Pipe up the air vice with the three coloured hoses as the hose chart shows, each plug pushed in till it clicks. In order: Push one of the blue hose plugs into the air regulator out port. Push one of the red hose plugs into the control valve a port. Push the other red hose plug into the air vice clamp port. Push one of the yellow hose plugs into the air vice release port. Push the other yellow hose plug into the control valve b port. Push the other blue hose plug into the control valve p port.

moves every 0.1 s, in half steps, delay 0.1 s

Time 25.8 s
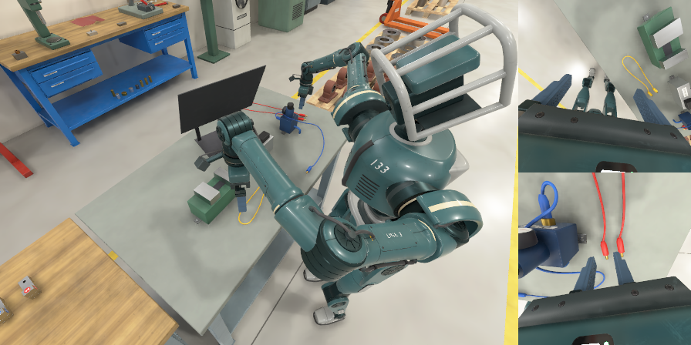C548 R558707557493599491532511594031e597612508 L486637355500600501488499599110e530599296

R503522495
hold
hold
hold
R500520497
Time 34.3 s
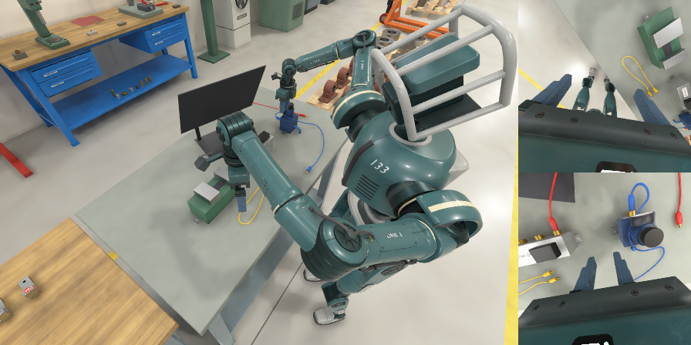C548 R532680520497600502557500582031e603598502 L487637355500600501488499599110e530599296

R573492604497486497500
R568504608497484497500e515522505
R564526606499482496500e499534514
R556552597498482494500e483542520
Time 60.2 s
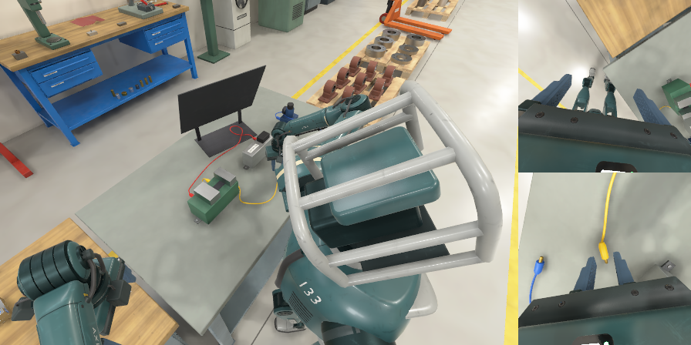C548 R519715446499600500402499482031e575618421 L433637281500600501488499599110e476599222

R500540500e492520509
R500528500500500500469
R501514502
hold
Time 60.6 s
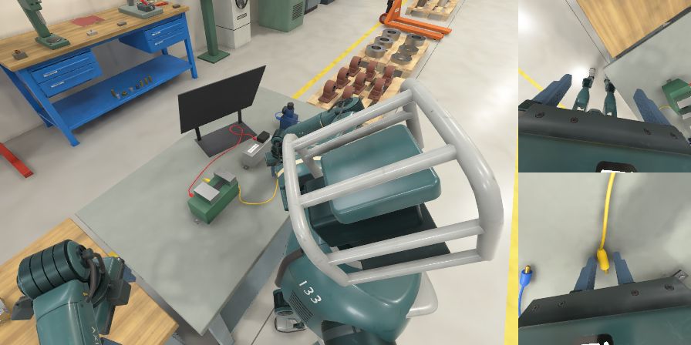C548 R519723447500600500402500482022e573621423 L433637281500600501488499599110e476599222

hold
hold
hold
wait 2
R499474498500504500500
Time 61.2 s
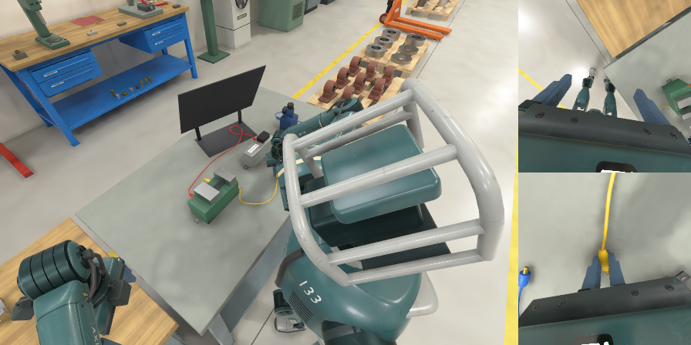C548 R519723447500600500402500482014e573621423 L433637281500600501488499599110e476599222

R499446498500512500500
R495424497500534500500e524472479
R486416493500554500500e520474480
R470420487500562500500e506476489
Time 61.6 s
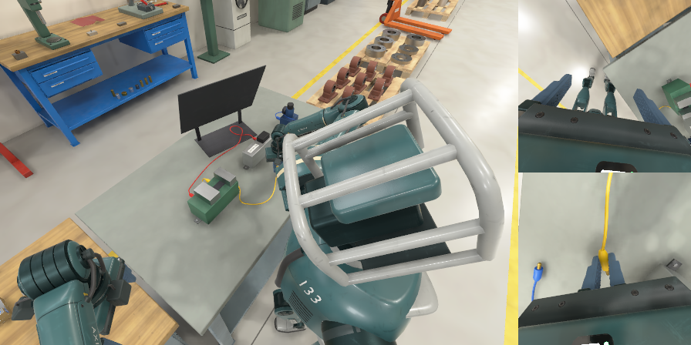C548 R518711446499600500400499500014e577615419 L433637281500600501488499599110e476599222

R454434482499562498500e490482504
R433460479499564498500e467496523
R418484482500564500500e449504536
R411496499500564500500e432514544
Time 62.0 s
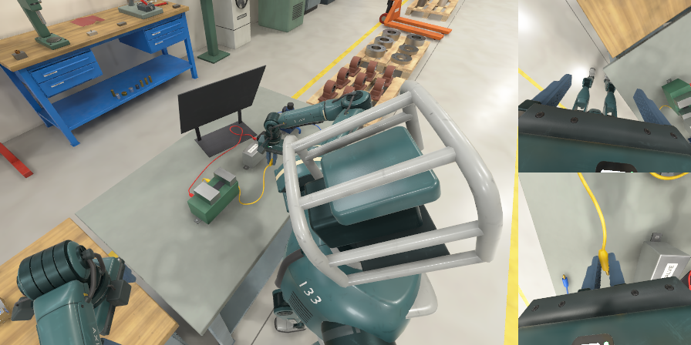C548 R507699442500600500411500545014e571614423 L433637281500600501488499599110e476599222

R412500519500564500500e428520542
R414502533501566502500e427524538
R419502542501564502500e427524532
R422500547501564502500e427520527
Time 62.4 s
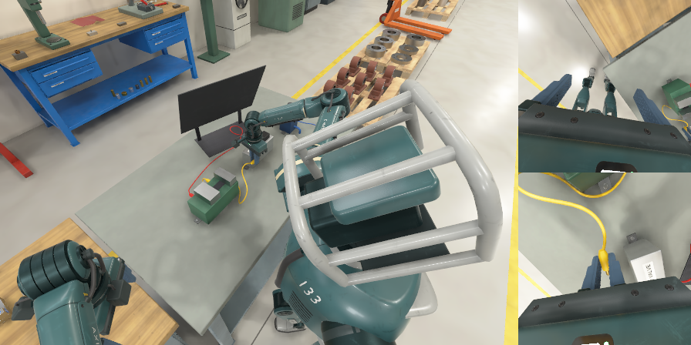C548 R489699447500600500441500581014e555618431 L433637281500600501488499599110e476599222

R424500553501564502500e426518522
R431500561502564499500e425522518
R438498568500564500500
R453500576501562502500
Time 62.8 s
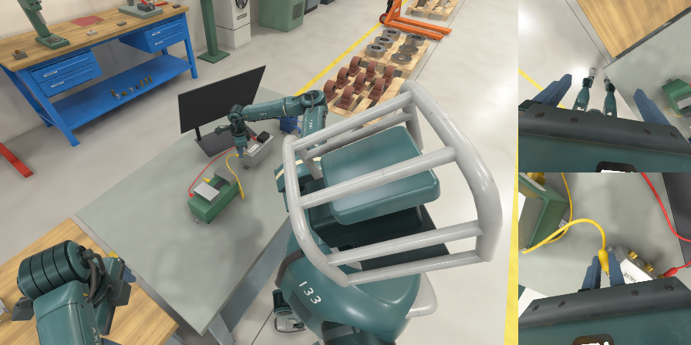C548 R473699458500600500485500599014e539623435 L433637281500600501488499599110e476599222

R469502583503562500500
R490512586503564500500
R505526581503564500500
R512544562503558500500
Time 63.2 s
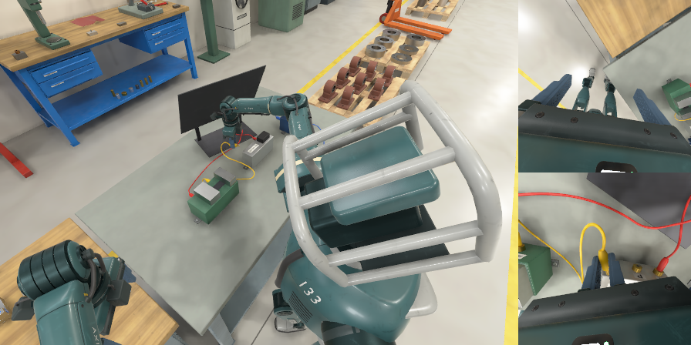C548 R468701476500600500532500595014e527626436 L433637281500600501488499599110e476599222

R510554536503546500500
R506552516503528500500
R502542506500512500500
R501524502500504500500
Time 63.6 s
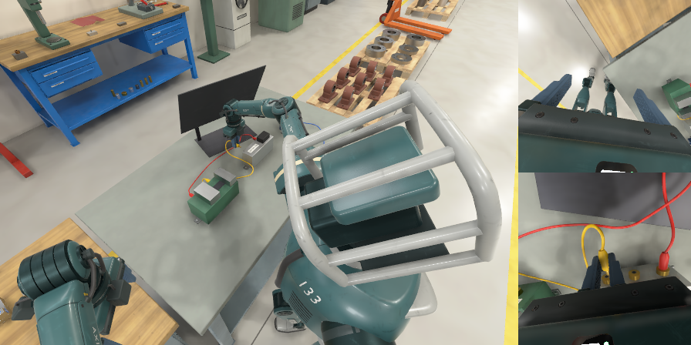C548 R469711482500600501557500582014e521629435 L433637281500600501488499599110e476599222

R501508502
hold
hold
hold
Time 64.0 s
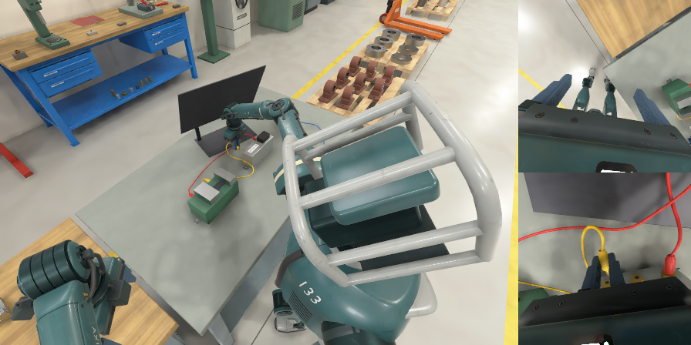C548 R469713483500600501558500581014e520629435 L433637281500600501488499599110e476599222

R504504489
R507508478
R511508477
R513504481
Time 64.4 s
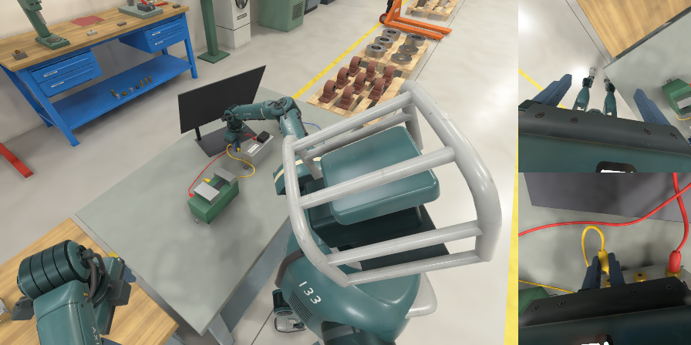C548 R470714479500600501558499582014e523628436 L433637281500600501488499599110e476599222

R512502487
R511500491
R510500494
R509500492
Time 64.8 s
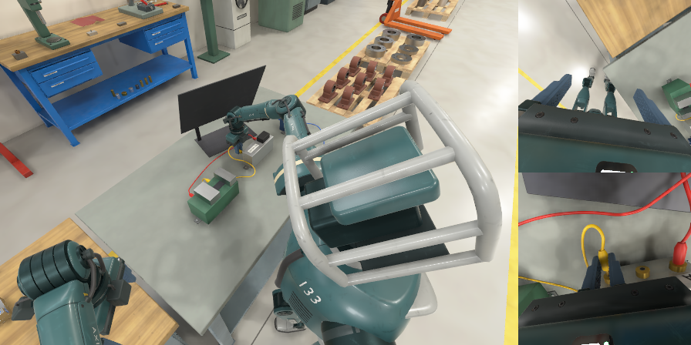C548 R473715477499600501558500582014e527626436 L433637281500600501488499599110e476599222

R506500495
hold
R503498495
hold
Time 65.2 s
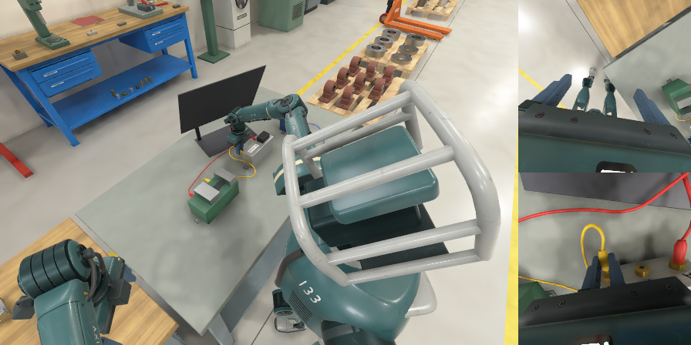C548 R473715477499600502558499582014e528626436 L433637281500600501488499599110e476599222

hold
R508498491497500497500
R517500485496500495500
R523500480493500492500
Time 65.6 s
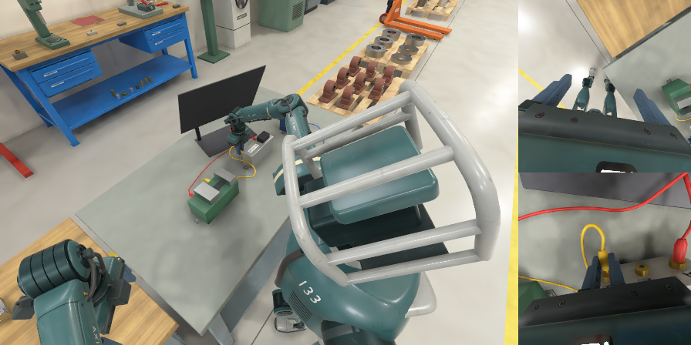C548 R475715476500600501557499582014e529625436 L433637281500600501488499599110e476599222

R524500479492502491500
R523500480
R514500485
R503498495499500498500
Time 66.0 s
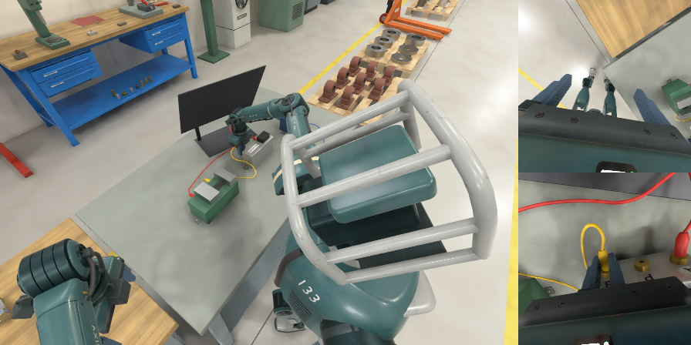C548 R476715475501600500558499581014e529625436 L433637281500600501488499599110e476599222

R493498501501500502500
R490498504
hold
R491498502500500503500
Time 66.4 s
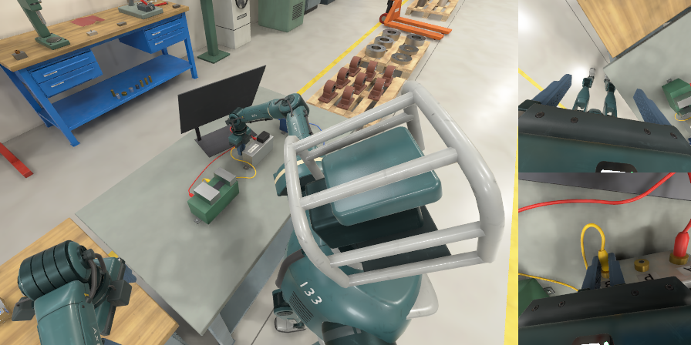C548 R476715475501600500558499581014e528625436 L433637281500600501488499599110e476599222

hold
hold
R493498501503500503517
hold
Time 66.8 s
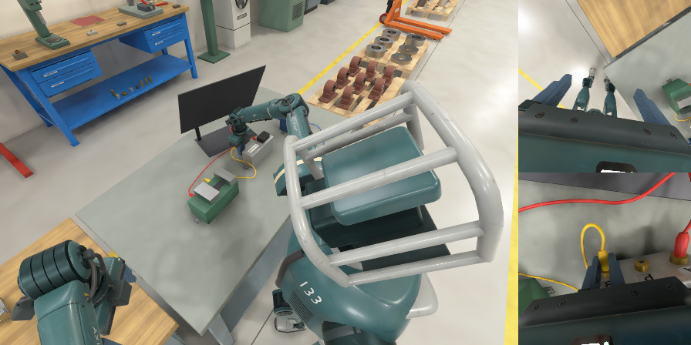C548 R475715476500600501558499582021e529625436 L433637281500600501488499599110e476599222

R500498500
hold
hold
hold
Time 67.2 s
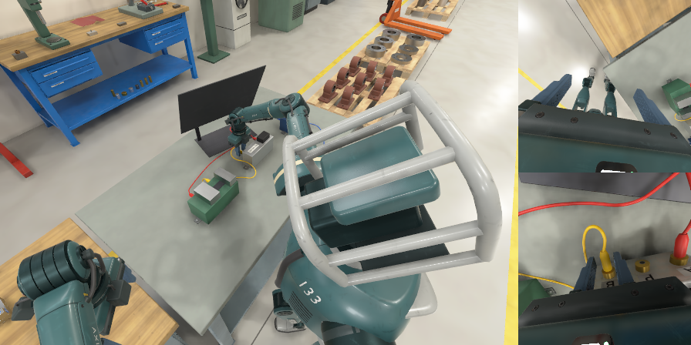C548 R475715476500600501558499582031e529625436 L433637281500600501488499599110e476599222

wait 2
R500472500e517500501
R503442500500504500500
R520416496498520501500
R542406490499538498500
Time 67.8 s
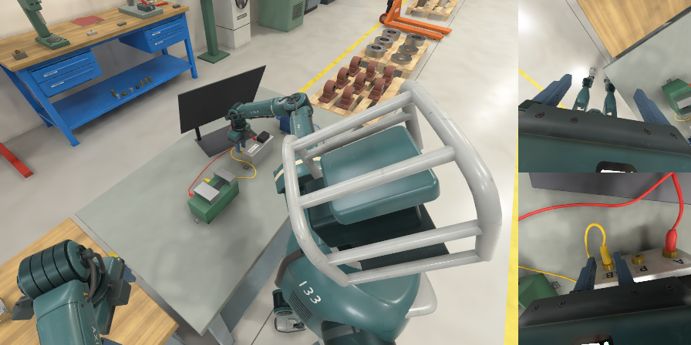C548 R477704475499600501563500578031e536623436 L433637281500600501488499599110e476599222

R572422482499550498500
R595448475500554500500e601466475
R611474472500556500500e606468466
R617492469499558498500e598470459
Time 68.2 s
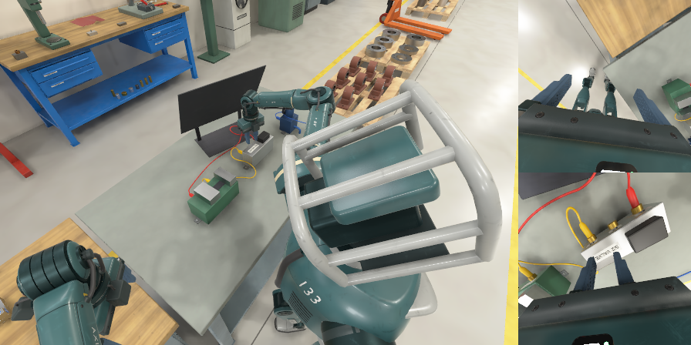C548 R495692471500600501587500549031e556615431 L433637281500600501488499599110e476599222

R618500468499558498500
R620500469497556500500
R618500471497556500500e580476443
R612500470500554500500
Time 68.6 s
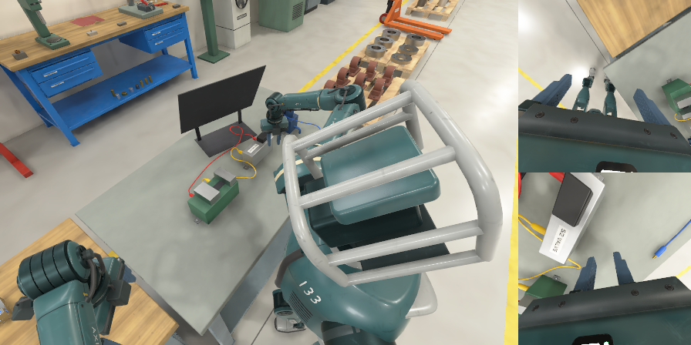C548 R521692464500600500600500509031e574609420 L433637281500600501488499599110e476599222

R588500476500542500500
R562500483499528498500e528474465
R548502487497522500500e484432482
R546502489499522498500e450396488
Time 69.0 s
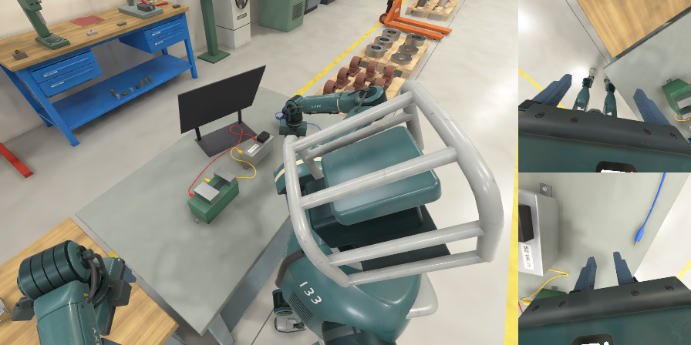C548 R536692460500600500599500484031e580601411 L433637281500600501488499599110e476599222

R555504486499526498500e437400492
R572520482500538500500e451432493
R589540480500548500500e465462499
R573560483500542500500e465494520
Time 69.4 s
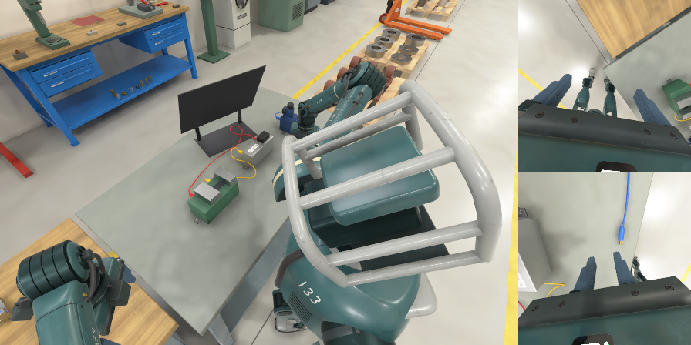C548 R551697456500600499591500458031e570585410 L433637281500600501488499599110e476599222

R545570490500530500500e462516539
R519562497502516499500
R507544499
R500522497
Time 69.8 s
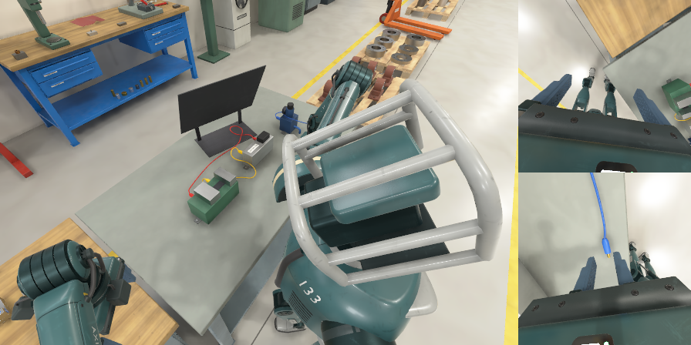C548 R557709455500600500584500445031e564590417 L433637281500600501488499599110e476599222

R499506498
hold
hold
R502520499
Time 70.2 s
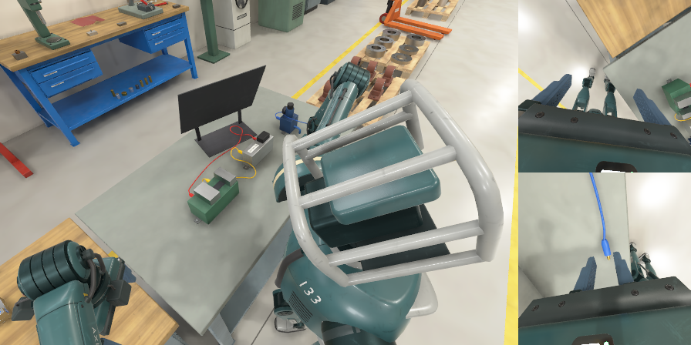C548 R557710455500600500584500445031e564590417 L433637281500600501488499599110e476599222

R502540496500498500500
R502550496
R502550499500498500500
R500542500
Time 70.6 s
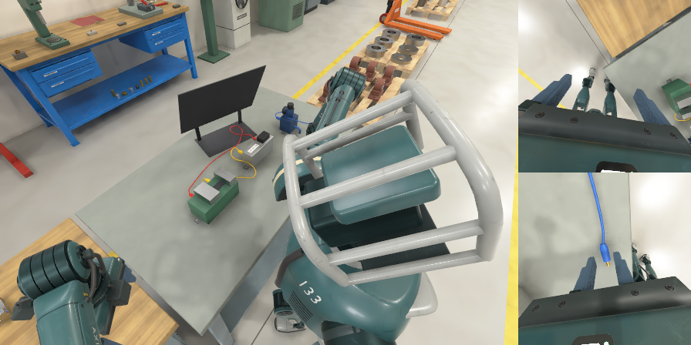C548 R557720454500600500584500446031e563597422 L433637281500600501488499599110e476599222

R500528500500500500469
R500514500
hold
hold
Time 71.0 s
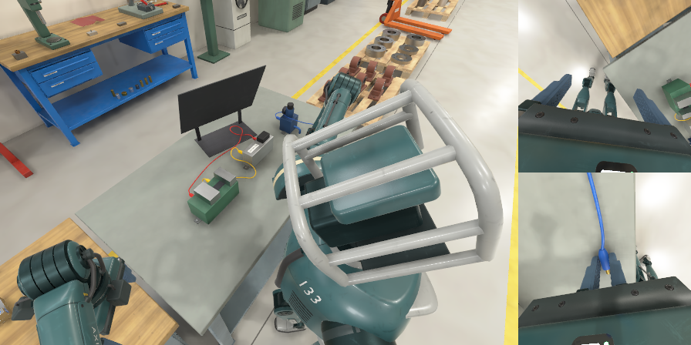C548 R557724454500600500584500446015e563600423 L433637281500600501488499599110e476599222

hold
hold
R498474501500498500500
R492444507500494500500
R480420526500482500500
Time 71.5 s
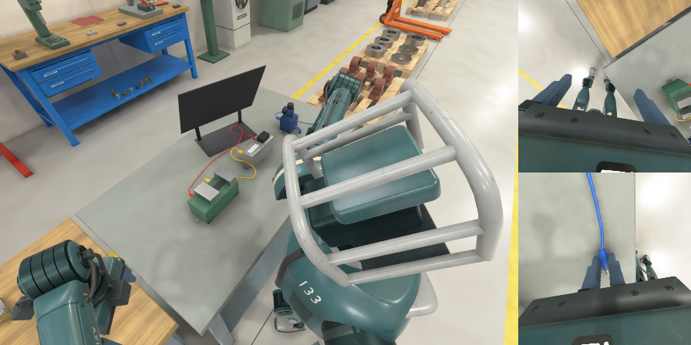C548 R557720455500600500585500447014e563596421 L433637281500600501488499599110e476599222

R462416544500468500500e506464476
R446430569500458500500
R436454585500452500500
R429474595500452500500
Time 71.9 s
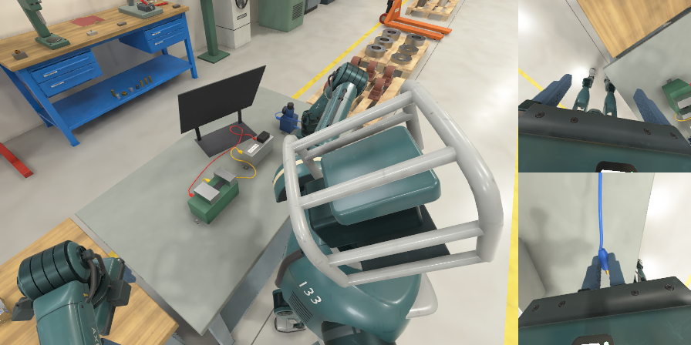C548 R548704466501600500595500470014e562592420 L433637281500600501488499599110e476599222

R426486597501454502500
R424490596504458502500
R423490594507460499500
R418490591510462499500
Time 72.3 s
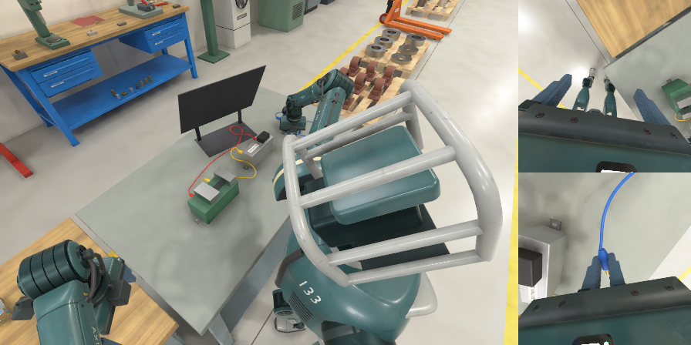C548 R532700486500600501600500502014e552604429 L433637281500600501488499599110e476599222

R414490587514462501500
R407490582517460504500
R399490570518460505500
R395494542515458505500
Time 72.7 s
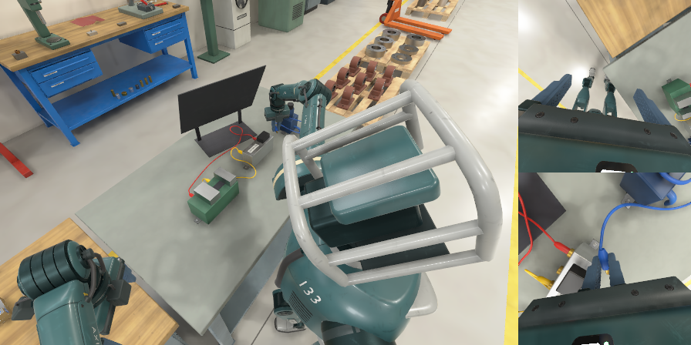C548 R513698504497599510595500531014e539615434 L433637281500600501488499599110e476599222

R396500509512458505500
R406512478507458505500e484514503
R416524459500462503500
R428542454495464497500
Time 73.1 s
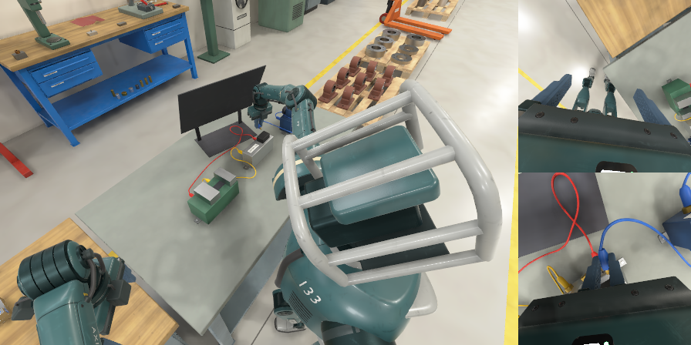C548 R492699504490598515581499558014e533619435 L433637281500600501488499599110e476599222

R442556458489466491500
R454560463485468486500
R471554473485474483500
R486540481488480484500
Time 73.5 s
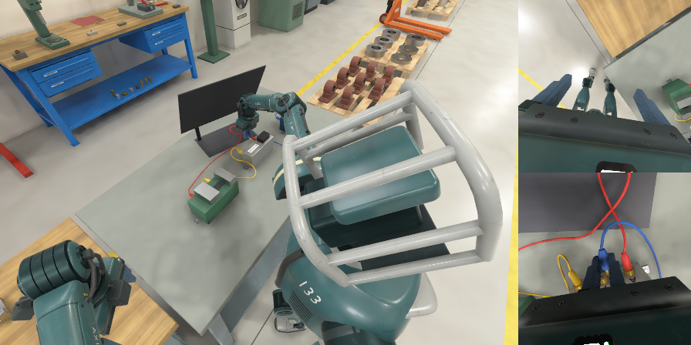C548 R480710495495600505565500576014e521628435 L433637281500600501488499599110e476599222

R495524488492486488500
R499510496
R502504499499498498500
hold
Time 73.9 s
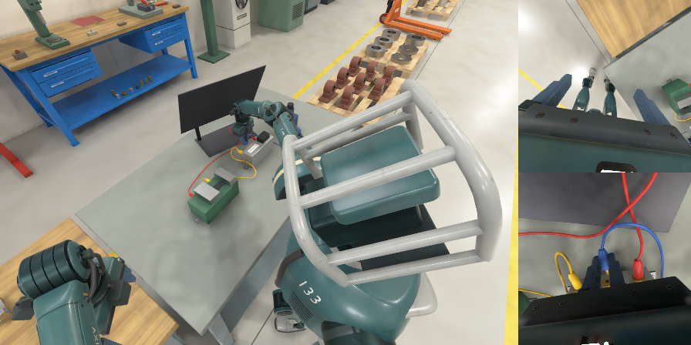C548 R479715493502600500558499581014e516633434 L433637281500600501488499599110e476599222

hold
R502498493
R504498486
R507498483
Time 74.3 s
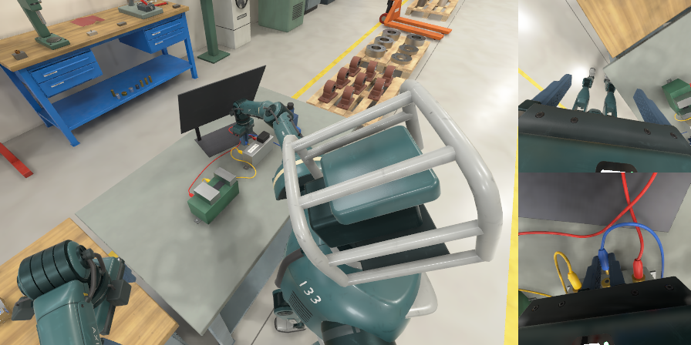C548 R479715492502600500558499582014e518631435 L433637281500600501488499599110e476599222

R508498485
R511498491
R509500492
R510500494
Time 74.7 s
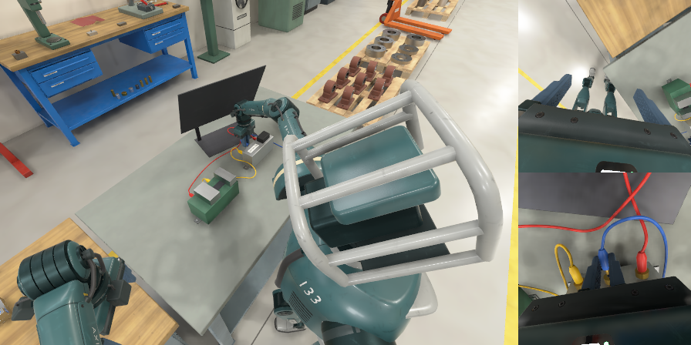C548 R481715490502600500558499581014e522628435 L433637281500600501488499599110e476599222

R512500492
hold
hold
hold
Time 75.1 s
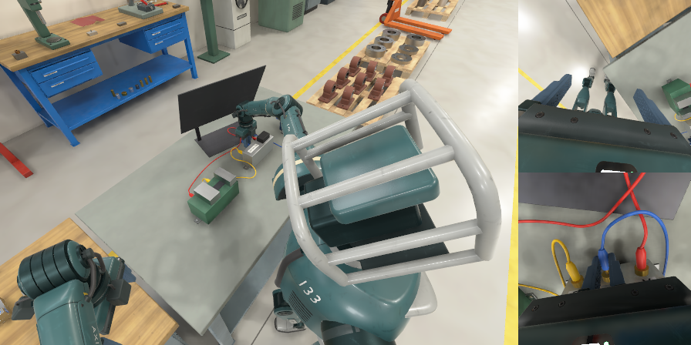C548 R483715489501600500558499582014e523626436 L433637281500600501488499599110e476599222

R509498492497500497500
R517500485496500495500
R523500480495500494500
R524500479493500492500
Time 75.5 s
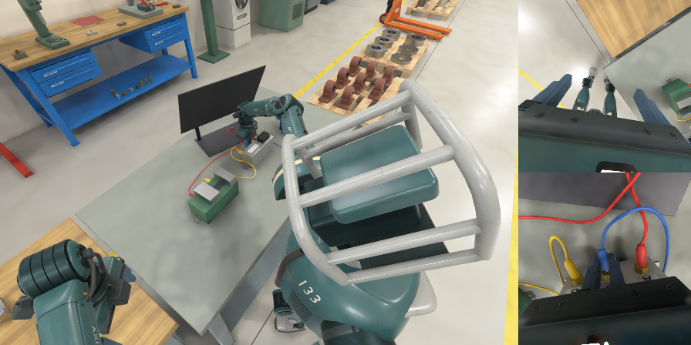C548 R484715488502600500558499582014e525625436 L433637281500600501488499599110e476599222

R524500479492500491500
R515500487
R503498495497500497500
R493498501501500502500
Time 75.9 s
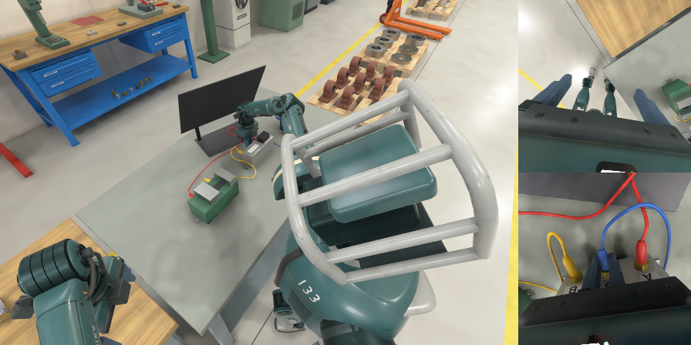C548 R485715487503600499558499582014e525625436 L433637281500600501488499599110e476599222

R493498504
R493498504
hold
hold
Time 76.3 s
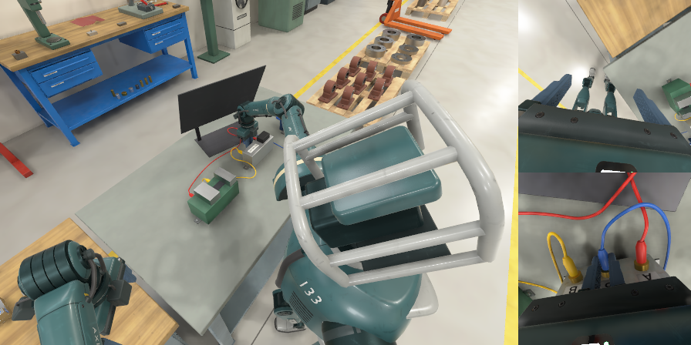C548 R485715487503600499558499582014e524626436 L433637281500600501488499599110e476599222

R494498502501500504517
R496498501
hold
hold
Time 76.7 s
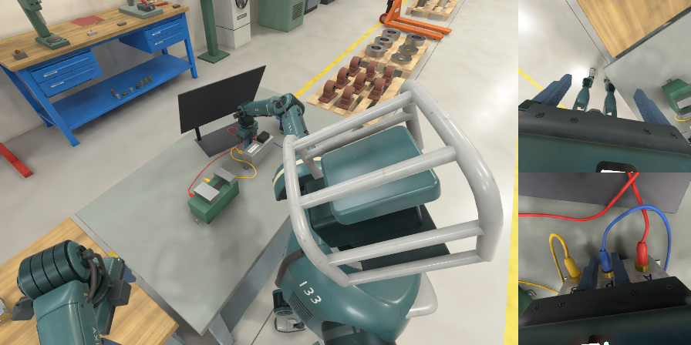C548 R484715487501600499558500582031e525625436 L433637281500600501488499599110e476599222

hold
hold
hold
R500474500
R502446496
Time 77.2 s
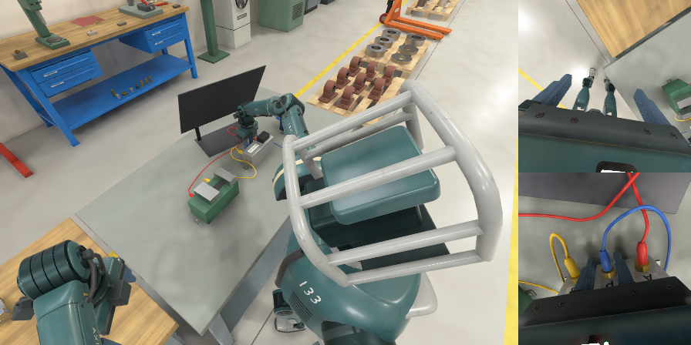C548 R484713488502600499558500582031e526624436 L433637281500600501488499599110e476599222

R507418486503500503500
R513406475e570448492
R525404459503500503500
R535416443
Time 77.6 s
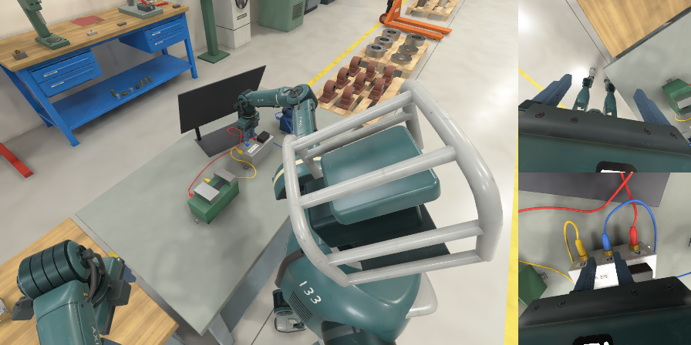C548 R487694482499600501558499582031e539613434 L433637281500600501488499599110e476599222

R546430431
R550444424
R550458424
R546470431496502498500e559466464
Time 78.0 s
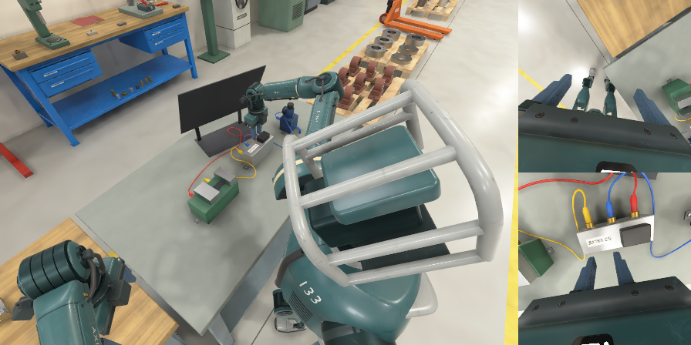C548 R497682467499600502558499582031e556600426 L433637281500600501488499599110e476599222

R534480448
R523488466497500497500
R513496481
hold
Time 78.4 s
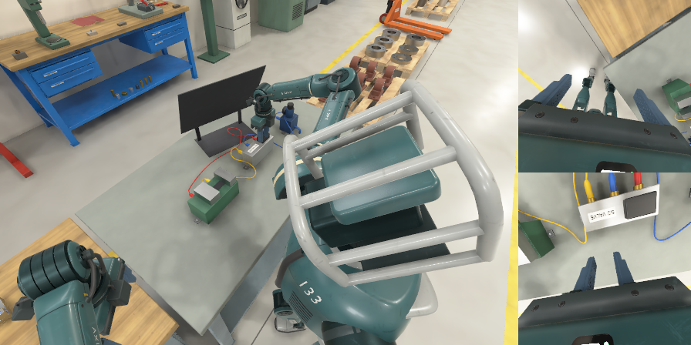C548 R503679459501600501558499581031e562596422 L433637281500600501488499599110e476599222

hold
hold
hold
hold
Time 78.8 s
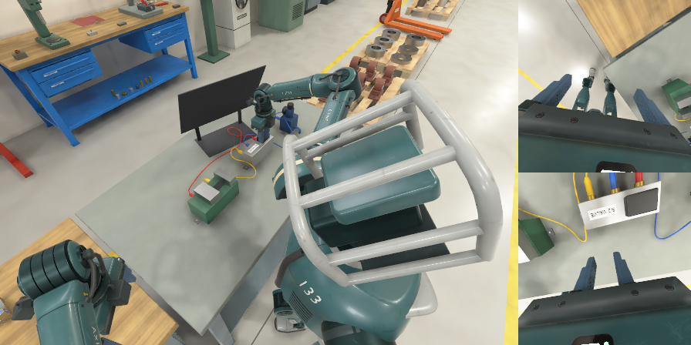C548 R503679459501600500558499581031e562596422 L433637281500600501488499599110e476599222

hold
hold
hold
hold
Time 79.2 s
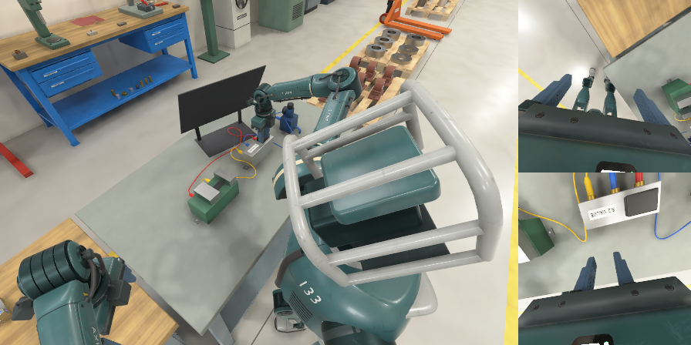C548 R503679459501600500558499581031e562596422 L433637281500600501488499599110e476599222

hold
hold
hold
hold
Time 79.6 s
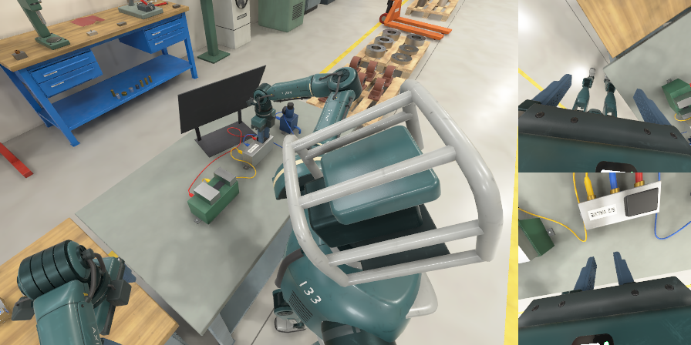C548 R503679459501600500558499581031e562596422 L433637281500600501488499599110e476599222

done
